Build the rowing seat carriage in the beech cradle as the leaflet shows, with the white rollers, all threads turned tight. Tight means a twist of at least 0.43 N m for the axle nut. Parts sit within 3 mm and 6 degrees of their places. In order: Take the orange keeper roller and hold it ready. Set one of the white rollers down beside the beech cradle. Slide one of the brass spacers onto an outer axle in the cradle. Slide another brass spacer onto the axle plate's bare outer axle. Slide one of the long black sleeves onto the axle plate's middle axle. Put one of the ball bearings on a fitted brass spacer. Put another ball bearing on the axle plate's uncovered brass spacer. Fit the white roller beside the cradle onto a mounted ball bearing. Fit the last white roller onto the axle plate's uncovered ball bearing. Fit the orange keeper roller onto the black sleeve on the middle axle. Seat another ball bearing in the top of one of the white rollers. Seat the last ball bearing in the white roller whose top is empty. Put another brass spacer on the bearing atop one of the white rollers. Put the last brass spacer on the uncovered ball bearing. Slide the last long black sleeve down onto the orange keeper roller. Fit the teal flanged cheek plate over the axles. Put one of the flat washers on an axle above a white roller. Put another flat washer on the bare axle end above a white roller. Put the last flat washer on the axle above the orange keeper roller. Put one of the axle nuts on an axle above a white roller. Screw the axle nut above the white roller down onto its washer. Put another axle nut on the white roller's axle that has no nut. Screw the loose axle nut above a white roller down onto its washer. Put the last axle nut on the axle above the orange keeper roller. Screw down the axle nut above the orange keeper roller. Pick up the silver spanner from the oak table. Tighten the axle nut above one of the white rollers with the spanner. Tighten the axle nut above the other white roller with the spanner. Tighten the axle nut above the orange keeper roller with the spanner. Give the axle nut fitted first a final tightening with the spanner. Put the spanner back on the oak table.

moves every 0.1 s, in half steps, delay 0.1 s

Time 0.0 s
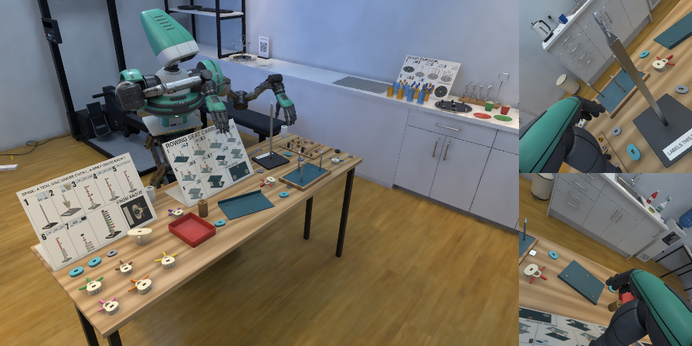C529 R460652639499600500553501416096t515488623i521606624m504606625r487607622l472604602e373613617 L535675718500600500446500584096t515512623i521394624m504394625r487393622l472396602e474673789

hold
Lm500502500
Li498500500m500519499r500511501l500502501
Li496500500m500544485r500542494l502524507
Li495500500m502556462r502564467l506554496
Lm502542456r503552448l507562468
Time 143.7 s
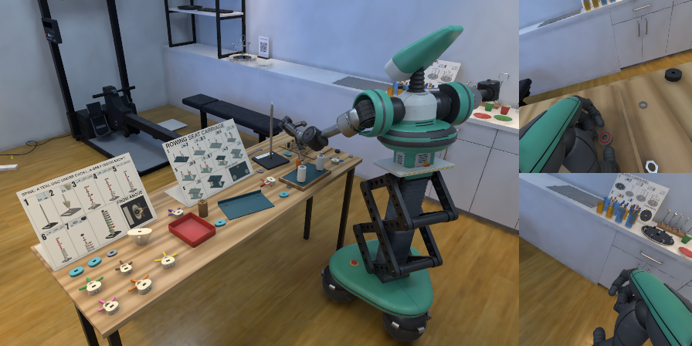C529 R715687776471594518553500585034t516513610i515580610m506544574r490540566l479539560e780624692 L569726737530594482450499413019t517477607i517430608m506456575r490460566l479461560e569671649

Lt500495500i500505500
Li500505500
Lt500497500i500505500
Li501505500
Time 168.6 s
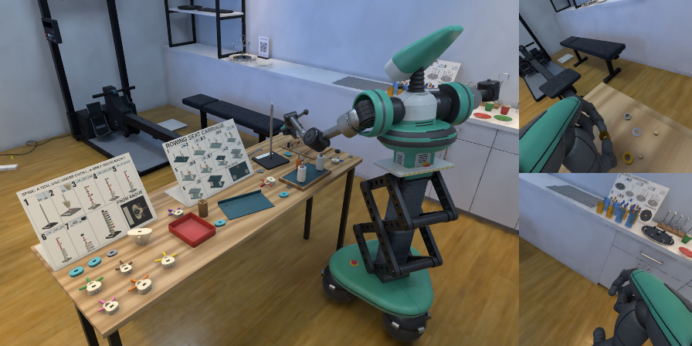C529 R715688776471594518553500585034t516513610i515580610m506544574r490540566l479539560e780625691 L555714759531594513536501407004t518467606i518441608m506455563r490457556l478458551e570673649

L511376466500520498500
L510368458500524498500
L510368450500524498500
L504376434500526498500
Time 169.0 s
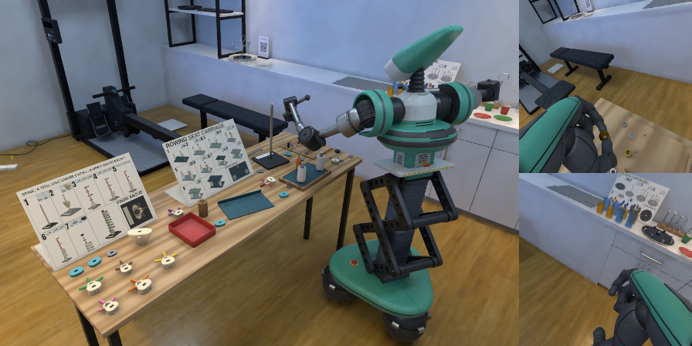C529 R715688776471594518553500585034t516513610i515580610m506544574r490540566l479539560e780625691 L557692752533594509524501403004t518467606i518441608m506455563r490457556l478458551e564669645

L497386420498528500500
L490404402498532498500
L486418388498532498500
L480438377498532498500e463478425
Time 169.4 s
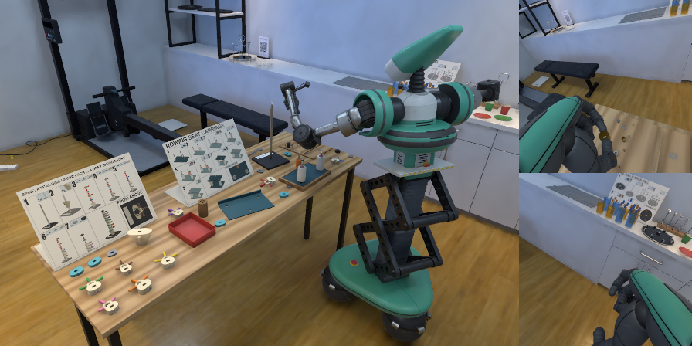C529 R715688776471594518553500585034t516513610i515580610m506544574r490540566l479539560e780625691 L556669731533594501502501400004t518467606i518441608m506455562r490457556l478458551e555663634

L475450371500530498500
L473458369500530498500
L473460367498530498500
L475466365498530498500
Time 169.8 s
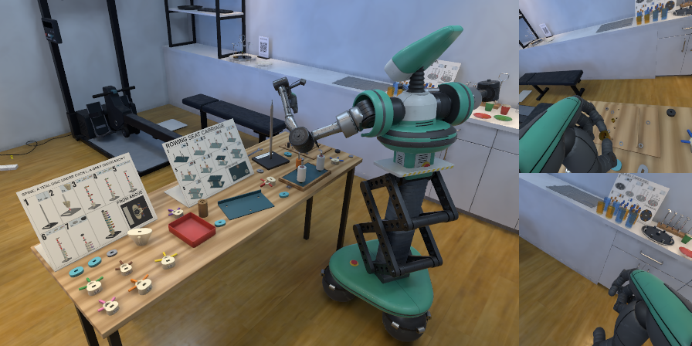C529 R715687775471594518553500585034t516513610i515580610m506544574r490540566l479539560e780625691 L551660705533594495482501402004t518467606i518441608m506455562r490457556l478458551e550659617

L477478365498528498500e499490416
L481498363498524498500e513506415
L487516364498518498500e525514409
L495542370498512498500e538522401
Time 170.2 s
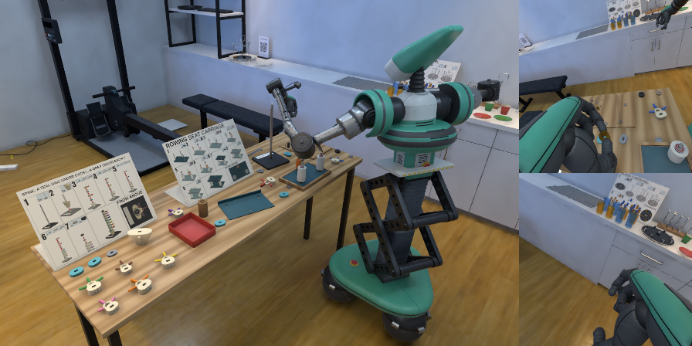C529 R715687776471594518553500585034t516513610i515580610m506544574r490540566l479539560e780624691 L547659677532594490467501406004t518467606i518441608m506455562r490457556l478458551e553661599

L500562378e550522392
L506582388498500498500e564518390
L510596398498496498500e572504387
L513600405498494500500e581504401
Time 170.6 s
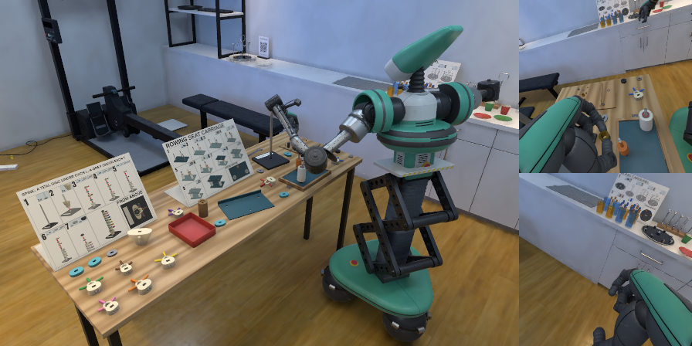C529 R715687776471594518553500585034t516513610i515580610m506544574r490540566l479539560e780624691 L548674654533594490466501406004t518467606i518441608m506455562r490457556l478458551e566665576

L511598414498492500500e583518427
L510580432498492500500
L508560452498494500500
L505532476
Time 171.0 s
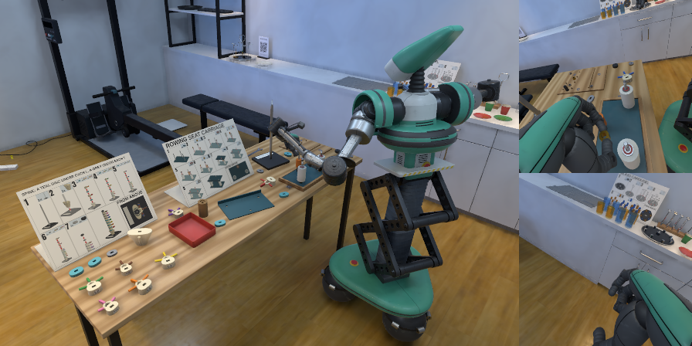C529 R715687775471594518553500585034t516513610i515580610m506544574r490540566l479539560e780624691 L551691640533594491471501404004t518467606i518441608m506455562r490457556l478458551e581669565

L502512490
hold
hold
L516500497
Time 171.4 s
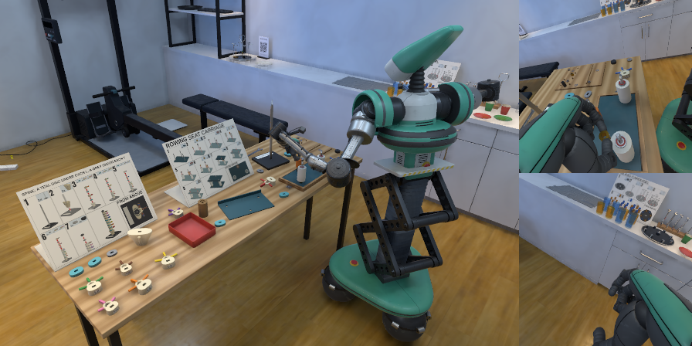C529 R715687775471594518553500585034t516513610i515580610m506544574r490540566l479539560e780624691 L551693639533594490471500404004t518467606i518441608m506455562r490457556l478458551e582669564

L530502493
L528508493
L514512496
L506514500
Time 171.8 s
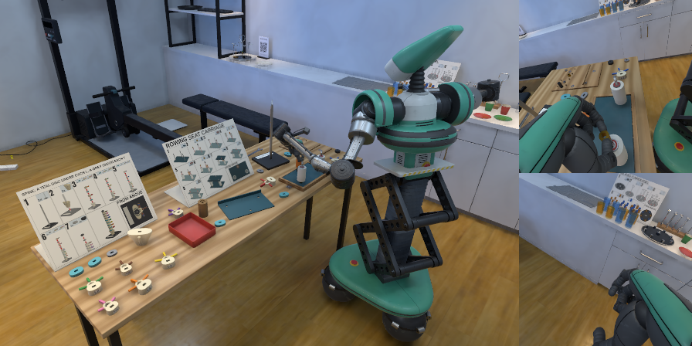C529 R716687775471594518553500585034t516513610i515580610m506544574r490540566l479539560e780624691 L555694637533594490471500404004t518467606i518441608m506455562r490457556l478458551e586670563

L502514500
L500508500
hold
hold
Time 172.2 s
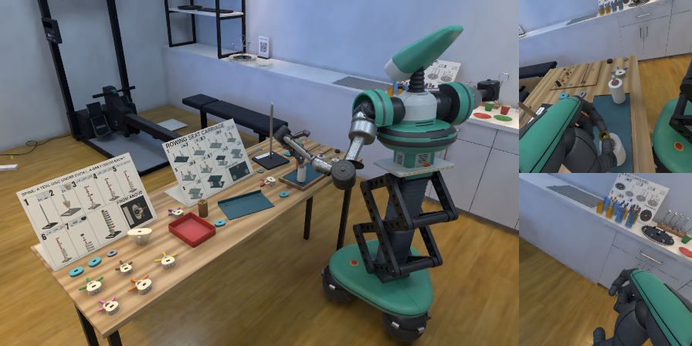C529 R715687775471594518553500585034t516513610i515580610m506544574r490540566l479539560e780624692 L556696637533594490471500404004t518467606i518441608m506455562r490457556l478458551e587671563

L500514500
L500528500
L500530500
L500522500t500496498i501506497
L500512500t500499499i500502499
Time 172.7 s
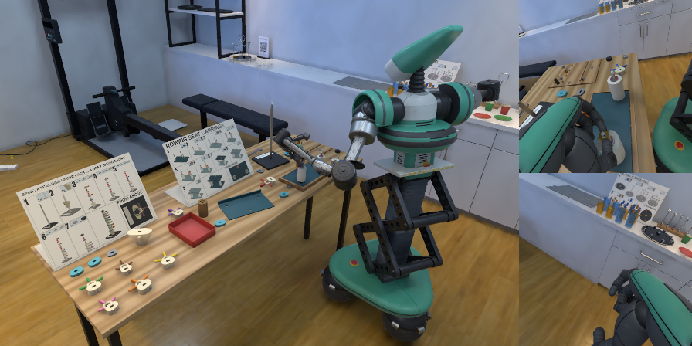C529 R715687775471594518553500585034t516513610i515580610m506544574r490540566l479539560e780624692 L556701638533594490471500404004t518467606i518441608m506455562r490457556l478458551e588672563

Lt500501500i500499500
Lt500502500
Lt500502500i500498500
Lt500503500i500497500
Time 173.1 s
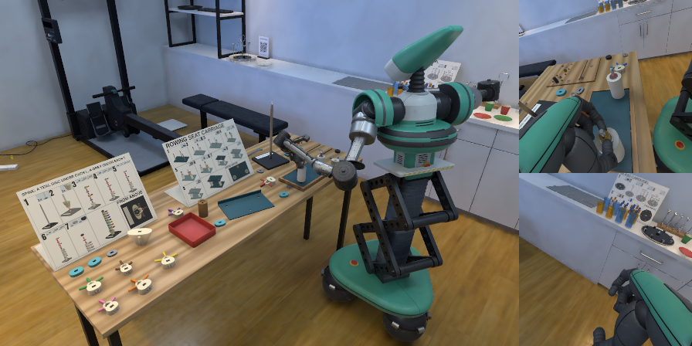C529 R715687775471594518553500585034t516513610i515580610m506544574r490540566l479539560e780624692 L556702638533594490471500404006t518468606i518440608m506455562r490457556l478458551e588672563

Lt499506500i499493500m500500502r500501501l500501501
Lm500501506r500501502l501503503
Lt499503500m500502507r500502506l500501504
Lm500501507r500501504l501502504
